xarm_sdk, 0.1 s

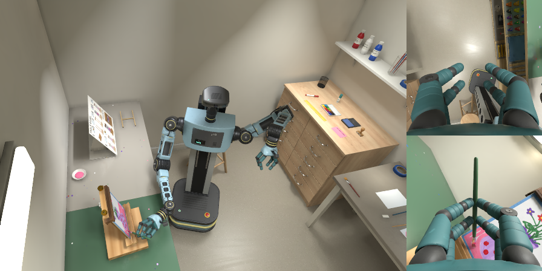R 719 -267 192, 86 -51 7, -32 -43 85, 1, tips 20 -7 131, 19 10 131, -19 9 130, -19 -8 130. L 340 338 455, 31 0 -95, 26 -96 9, 36, tips 19 26 131, 19 -26 131, -19 -26 131, -19 26 131. Base. Camera 1331 -36 1589, -71 1 -70, -11 99 12
right.set_servo_cartesian([718.7, -266.8, 192.3, 85.4, -32.0, 61.4])
right.set_gripper_position(5)
right.move_thumb(19.5, -6.8, 131.0)
right.move_index(18.6, 10.1, 130.6)
right.move_middle(-18.6, 9.4, 130.3)
right.move_ring(-18.6, -8.1, 130.2)
left.set_servo_cartesian([339.9, 337.7, 454.8, 174.7, -17.2, 16.4])
left.set_gripper_position(271)
left.move_thumb(18.7, 26.1, 130.8)
left.move_index(18.6, -25.7, 130.5)
left.move_middle(-18.6, -25.7, 131.5)
left.move_ring(-18.6, 25.6, 131.3)
base.move(0.0, 0.0, 0.0)

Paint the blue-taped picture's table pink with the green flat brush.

right.set_servo_cartesian([713.9, -258.0, 195.1, 85.1, -32.0, 61.9])
right.set_gripper_position(0)
right.move_thumb(19.6, 19.0, 114.3)
right.move_index(17.6, -28.1, 101.6)
right.move_middle(-19.6, -28.6, 100.3)
right.move_ring(-19.6, 28.9, 100.2)
left.set_servo_cartesian([340.0, 337.4, 454.9, 174.8, -17.2, 16.4])
left.set_gripper_position(276)
left.move_thumb(18.7, 26.3, 130.7)
left.move_index(18.6, -26.8, 130.5)
left.move_middle(-18.6, -25.6, 131.5)
